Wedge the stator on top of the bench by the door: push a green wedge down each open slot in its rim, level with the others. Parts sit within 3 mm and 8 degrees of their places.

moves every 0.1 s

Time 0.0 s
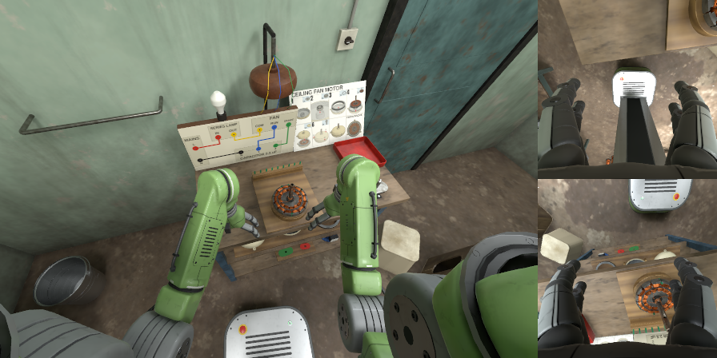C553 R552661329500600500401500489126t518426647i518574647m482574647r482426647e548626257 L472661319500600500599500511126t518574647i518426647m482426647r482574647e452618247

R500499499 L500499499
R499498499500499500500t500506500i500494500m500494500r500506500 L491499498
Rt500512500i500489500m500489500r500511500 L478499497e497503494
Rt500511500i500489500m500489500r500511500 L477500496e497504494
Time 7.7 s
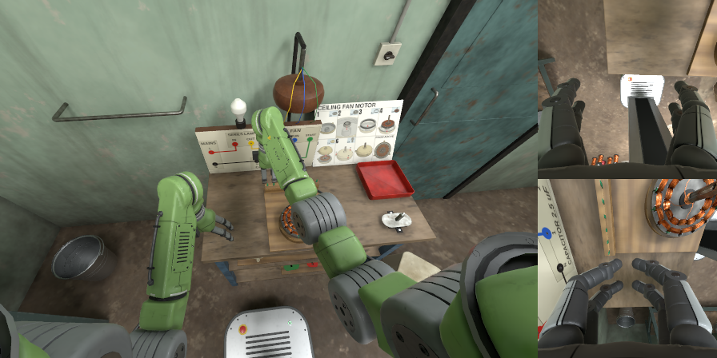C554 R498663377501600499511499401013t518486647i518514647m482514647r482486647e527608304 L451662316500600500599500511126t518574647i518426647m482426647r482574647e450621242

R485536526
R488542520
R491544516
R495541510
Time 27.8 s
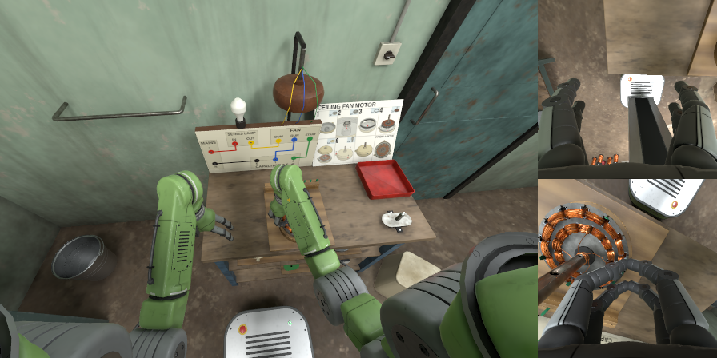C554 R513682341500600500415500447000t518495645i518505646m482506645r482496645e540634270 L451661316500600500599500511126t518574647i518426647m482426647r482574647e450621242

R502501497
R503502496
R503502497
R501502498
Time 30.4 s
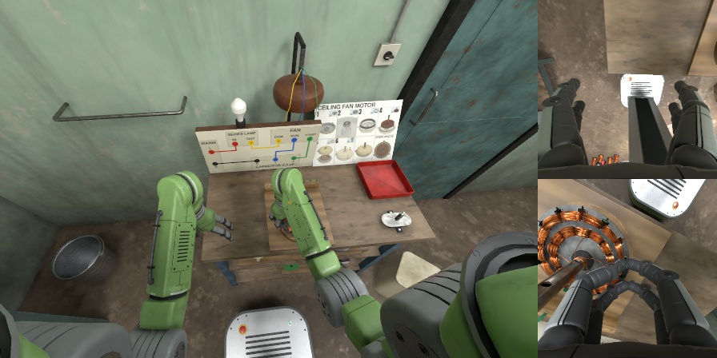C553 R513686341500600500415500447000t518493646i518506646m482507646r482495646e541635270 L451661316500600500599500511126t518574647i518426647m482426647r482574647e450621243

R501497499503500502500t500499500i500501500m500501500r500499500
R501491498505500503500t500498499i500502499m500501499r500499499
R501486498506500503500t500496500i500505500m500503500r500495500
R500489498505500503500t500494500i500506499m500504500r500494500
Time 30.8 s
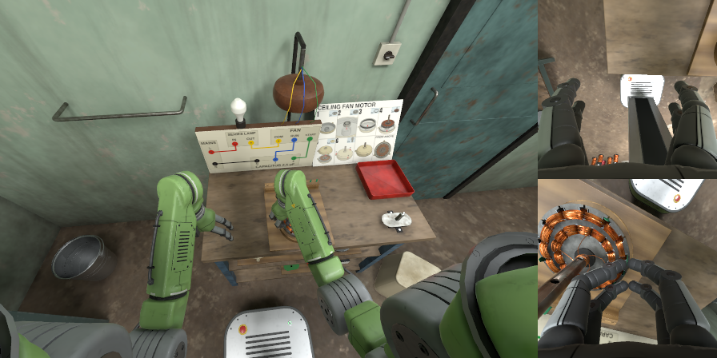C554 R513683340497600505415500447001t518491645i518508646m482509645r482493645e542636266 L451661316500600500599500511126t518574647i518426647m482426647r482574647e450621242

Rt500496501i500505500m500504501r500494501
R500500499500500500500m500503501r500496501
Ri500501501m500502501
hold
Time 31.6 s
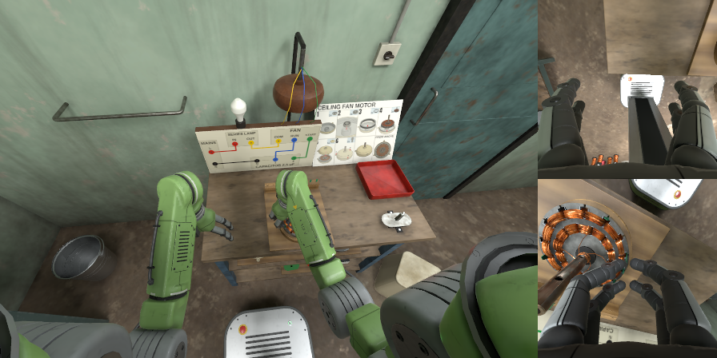C553 R513682340496600507415500447006t518489646i518512646m482511647r482489647e543636265 L451661316500600500599500511126t518574647i518426647m482426647r482574647e450621243

Rt500504500i500495500m500495500r500505500
Rt500504500i500495500m500495500r500505500
Rt500504500i500495500
R500502500t500507497i500490495m500489495r500511495
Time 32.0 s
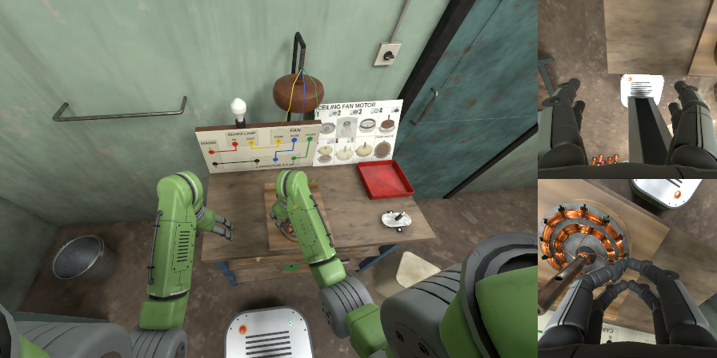C553 R513682340496600507415500447000t518493647i518507647m482507648r482493647e543636265 L451661316500600500599500511126t518574647i518426647m482426647r482574647e450621243

R500504500t500510495i500485492m500484492r500516492
R500503500t500504498i500494497m500493497r500507497
Rt500504499i500494498m500490496r500510496
hold
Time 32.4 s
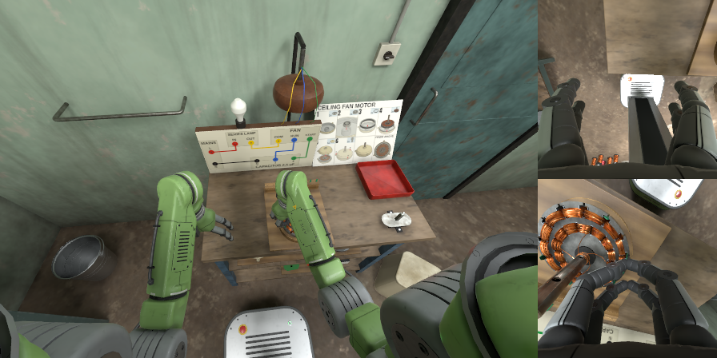C553 R513683341496600507415501447000t518496646i518504645m482506647r482494647e543636266 L451661316500600500599500511126t518574647i518426647m482426647r482574647e450621243

hold
R500504498t500504498
R499508498
R500511497i500494497
R500513497
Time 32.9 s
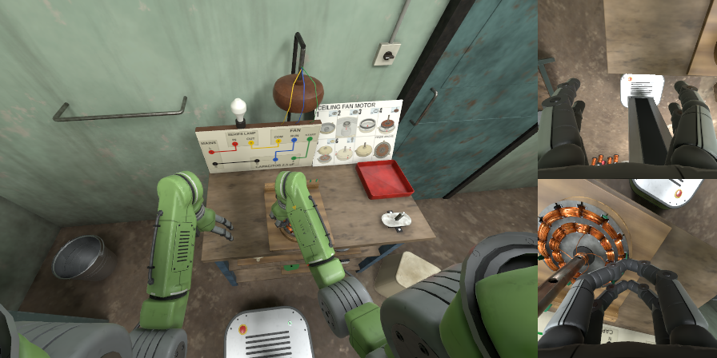C553 R513684341496600508415501447000t518496645i518503645m482506647r482494647e543637266 L451661317500600500599500511126t518574647i518426647m482426647r482574647e450621243

R501511497i500494498
hold
hold
R501507498
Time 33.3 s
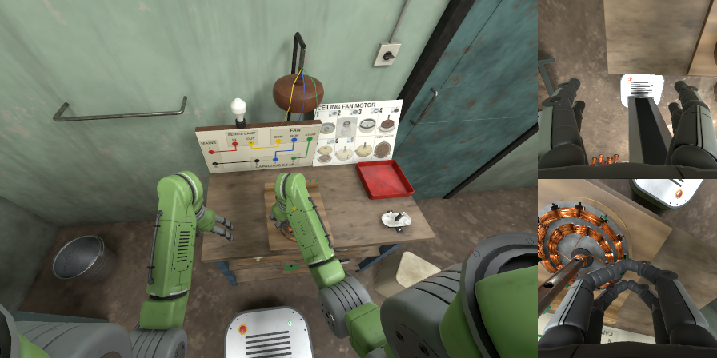C553 R513685341496600508415501447000t518496645i518503645m482506647r482494647e543637266 L451661317500600500599500511126t518574647i518426647m482426647r482574647e450621243

hold
R501510498
R501514498
R501517497
R502516496
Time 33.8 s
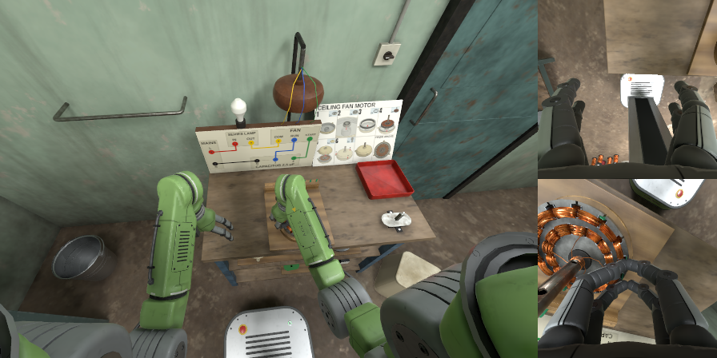C553 R513687341496600508415501447000t518497645i518503645m482506647r482494647e543638266 L451661317500600500599500511126t518574647i518426647m482426647r482574647e450621243

R502514496
Rm500489495
hold
hold
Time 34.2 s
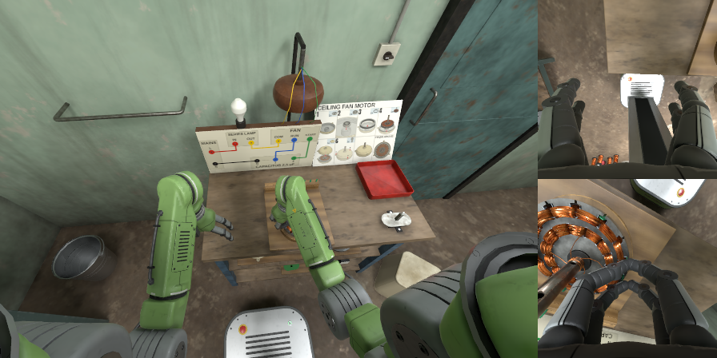C553 R513688341496600509415501447000t518498644i518505646m482507647r482495646e543638266 L451661317500600500599500511126t518574647i518426647m482426647r482574647e450621244

R501505498t501500501i500494497m500490496r500507497
R500498500t501495502i500500499m500497498r500501499
R498491502499498500500t501490503i500506500m500505499r500493500
R495485505499494500500t500488502i500507500m500508499r500491500
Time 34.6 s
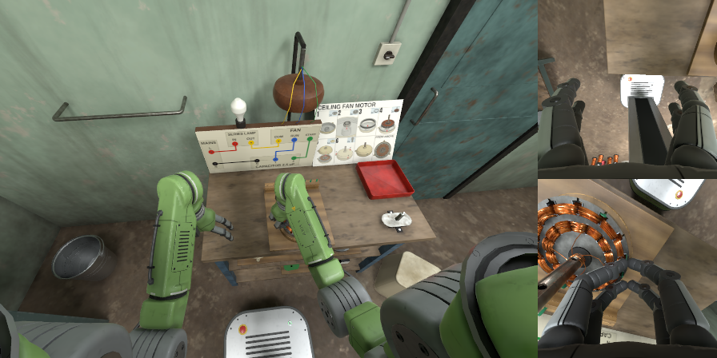C553 R513686341496600507416500446000t519494645i518508647m482507647r482493647e543637266 L451661316500600500599500511126t518574647i518426647m482426647r482574647e450621243

R491486510499490500500
R487489516500487499500i500504500
R485495523499484499500
R486498529499482499500
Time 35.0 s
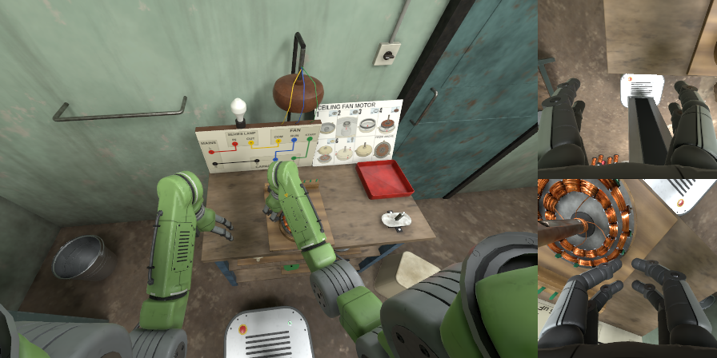C553 R507682349496600504429500430013t518485646i518514647m482514646r482486647e539634275 L451661316500600500599500511126t518574647i518426647m482426647r482574647e450621243

R489500532499481500500
R491499532500480500500
R493499532500480499500
R496499532501481499500
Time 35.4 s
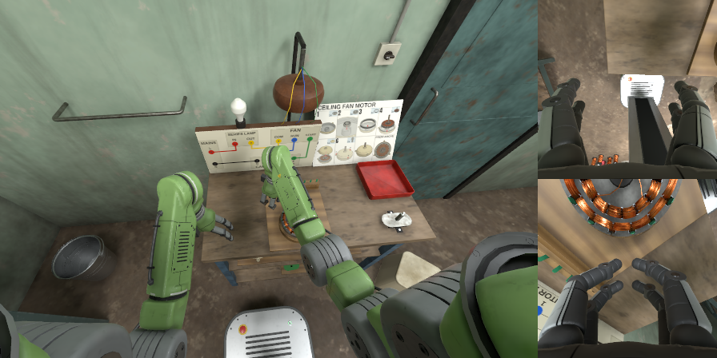C554 R503682362497600502451500413013t518485646i518514647m482514646r482486647e534628288 L451661316500600500599500511126t518574647i518426647m482426647r482574647e450621242

R499499532501481499500
R501499532500481499500
R504499532500481499500
R506500532500481500500
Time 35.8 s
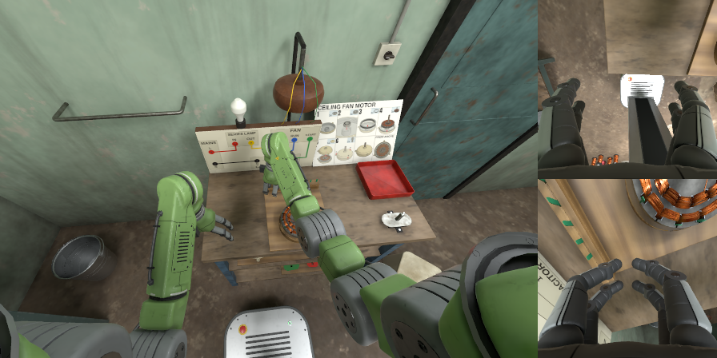C554 R504682376498600500477500403013t518485646i518514647m482514646r482486647e531621301 L451661316500600500599500511126t518574647i518426647m482426647r482574647e450621242

R509501531501480499500
R510502529501481499500
R509507522501483499500
R507512515501486499500
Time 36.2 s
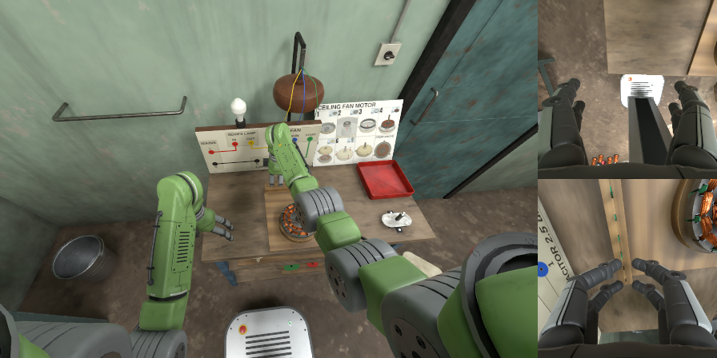C554 R507685387499600499503499400013t518485646i518514647m482514646r482486647e530613313 L451661316500600500599500511126t518574647i518426647m482426647r482574647e450621242

R503515506501490499500
R501514502501495499500
R500509499501498499500
hold
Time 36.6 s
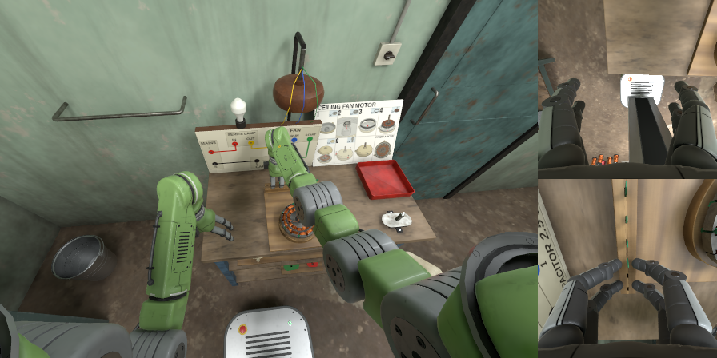C554 R508690388500600500510500400013t518485646i518514647m482514646r482486647e529611316 L451661316500600500599500511126t518574647i518426647m482426647r482574647e450621242

hold
hold
R500499498t500505500i500495500m500495500r500506500
hold
R500499498t500505500i500495500r500506500
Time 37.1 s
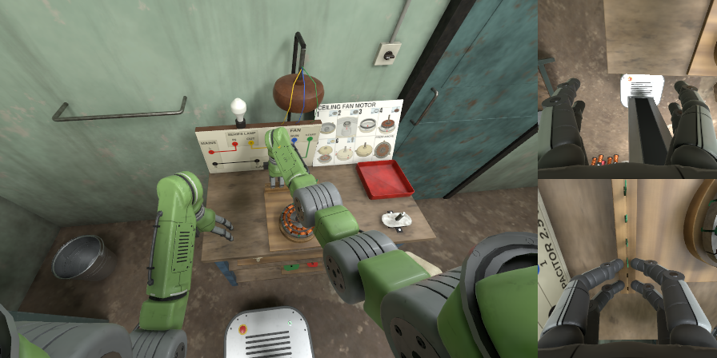C554 R508690388500600500510500401006t518489646i518511647m482511647r482489647e529612315 L451661316500600500599500511126t518574647i518426647m482426647r482574647e450621242

Rt500505500i500495500m500495500r500506500
Rt500505500i500495500m500495500r500505500
Rt500505500i500495500m500495500
Rt500505498i500492496m500493497r500509496
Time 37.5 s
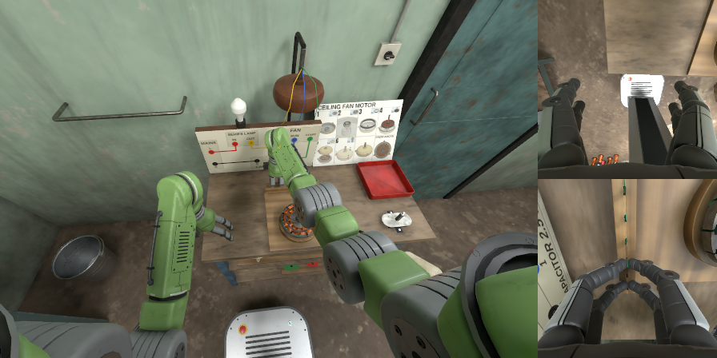C554 R508689388500600500510500401000t518493647i518508648m482507647r482493648e529612315 L451661316500600500599500511126t518574647i518426647m482426647r482574647e450621242

R500497498t500515491i500476486m500478487r500524486
R500489498500499500500t500524484i500464474m500466475r500536474
R500480497500498500500t500526482i500463472m500464473r500537471
R501477490500493500500i500463473m500464474r500538472
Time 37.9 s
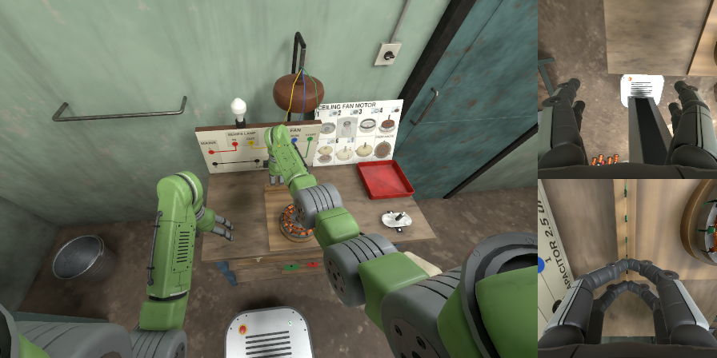C554 R508686388500600501511500401000t518495645i518506646m482505645r482496646e529612314 L451661316500600500599500511126t518574647i518426647m482426647r482574647e450621242

R502479481500487500500t500525484
R504485471500483500500
R505490465500481500500i500462473
R506496461499481500500
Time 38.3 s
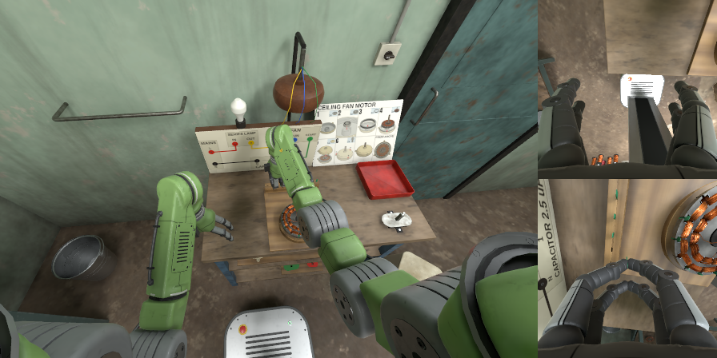C554 R508679380500600501529501404000t518496645i518506646m482505645r482496646e532618303 L451661316500600500599500511126t518574647i518426647m482426647r482574647e450621242

R508499461499481500500
R510501462499480500500
R510501463499480500500
R510504467499482500500
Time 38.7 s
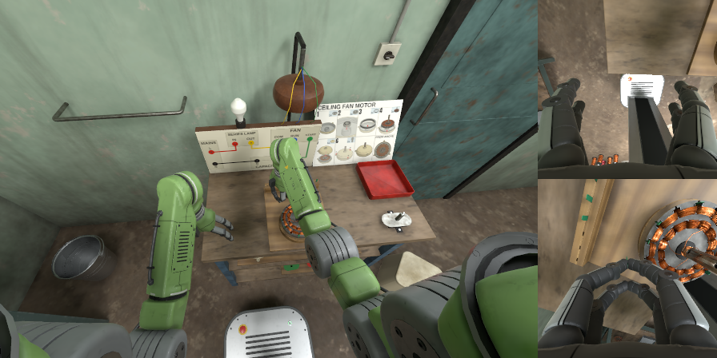C554 R512679365500600501554501416000t518496645i518506646m482505645r482496646e536623289 L451661316500600500599500511126t518574647i518426647m482426647r482574647e450621242

R509507473499485500500
R507510483499490499500
R503511493499494499500
R501508498
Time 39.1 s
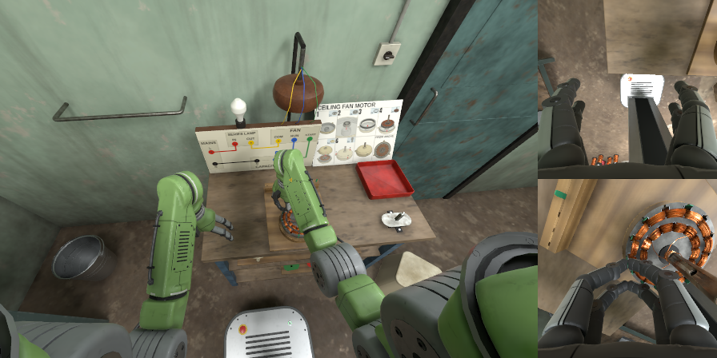C553 R515682356500600501569500427000t518496645i518506646m482505645r482496646e538626282 L451661316500600500599500511126t518574647i518426647m482426647r482574647e450621243

R500503499500499500500
hold
hold
R501499498
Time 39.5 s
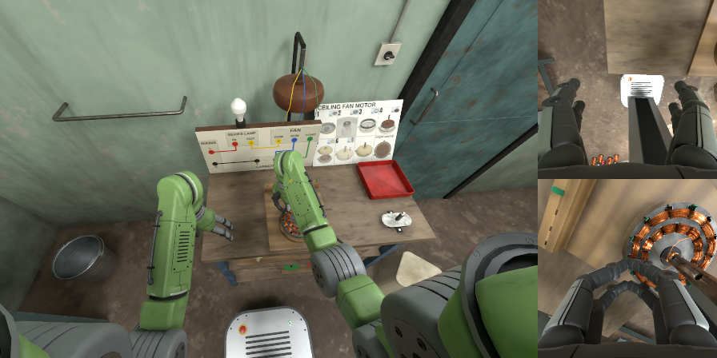C554 R515683355500600500570500429000t518496645i518506646m482505645r482496646e538626282 L451661316500600500599500511126t518574647i518426647m482426647r482574647e450621242

R502499497
R502500497
R501501498
hold
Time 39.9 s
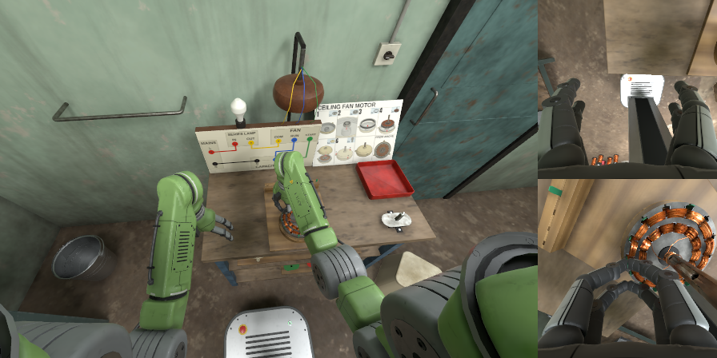C553 R515683355500600500570500429000t518496645i518506646m482505645r482496646e538626281 L451661316500600500599500511126t518574647i518426647m482426647r482574647e450621243

hold
hold
R500501499
R500503499
R500504499
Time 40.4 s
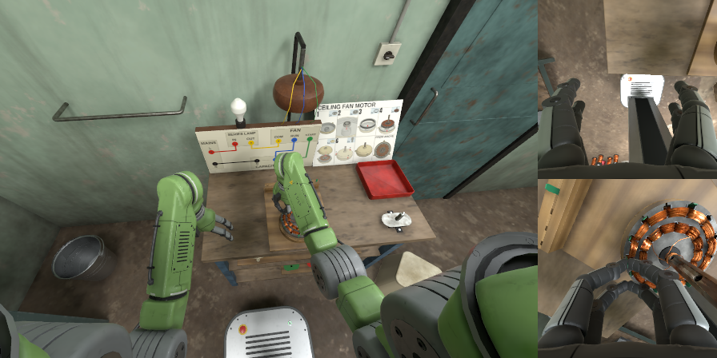C553 R515684355500600500570500428000t518496645i518506646m482505645r482496646e538627281 L451661316500600500599500511126t518574647i518426647m482426647r482574647e450621242

R501504499
R500505500
R499506500
R499505499
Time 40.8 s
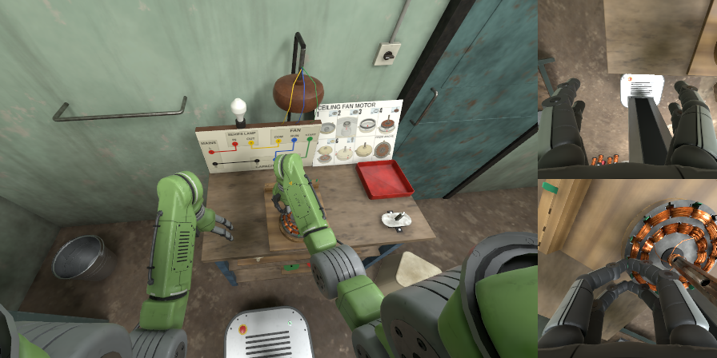C553 R515686355500600501570500428000t518496645i518506646m482505645r482496646e538627282 L451661316500600500599500511126t518574647i518426647m482426647r482574647e450621243

hold
hold
R500501499t500513493i500479488m500480489r500521488
R500499500t500501500i500499500m500499500r500501500
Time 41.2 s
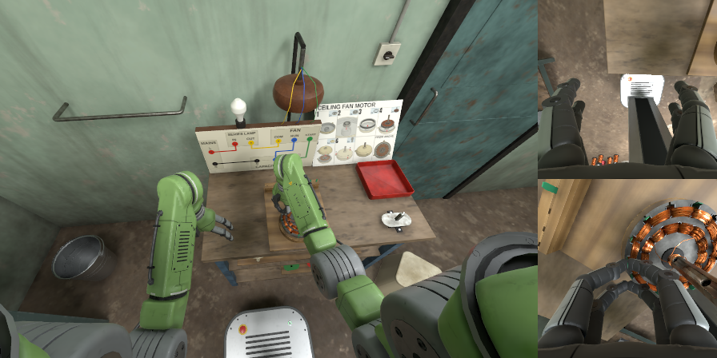C553 R515686355500600501570500428000t518495645i518506646m482505645r482495646e538627282 L451661316500600500599500511126t518574647i518426647m482426647r482574647e450621243

R500497500499500502500t500499500i500501500m500501500r500499500
R501495500498500503500t500499500i500501500m500501500r500499500
R501490500496500504500t500498499i500501499m500501499r500499499
R501486500495500505500t500498499i500502499m500502499r500498499
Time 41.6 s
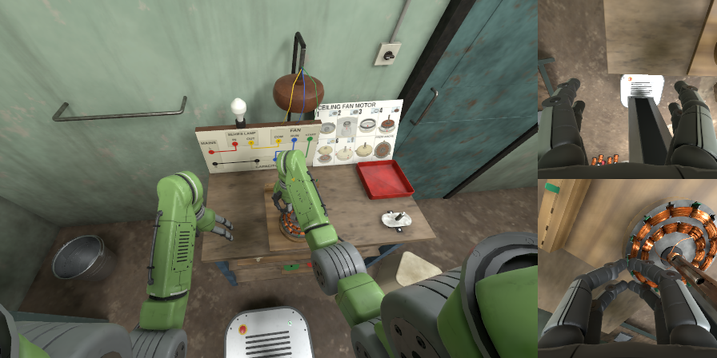C554 R515684355497600498570500428000t518493646i518509647m482508646r482493647e539626283 L451661316500600500599500511126t518574647i518426647m482426647r482574647e450621242

R501489499t500494500i500505500m500505500r500494500
Rm500505501r500494500
Rt500496501e499493502
R500499499t500498501m500503501r500497500
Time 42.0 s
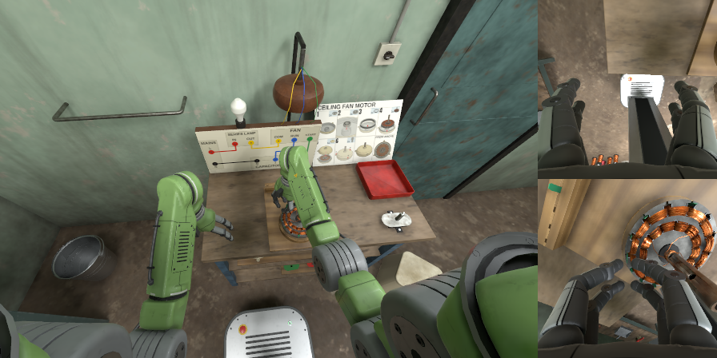C553 R515682355494600495570500428010t518487646i518513647m482512646r482487646e539624284 L451661316500600500599500511126t518574647i518426647m482426647r482574647e450621242

hold
hold
Rt500502500i500497500m500497500r500502500
Rt500505500i500495500m500495500r500504500
Rm500495500
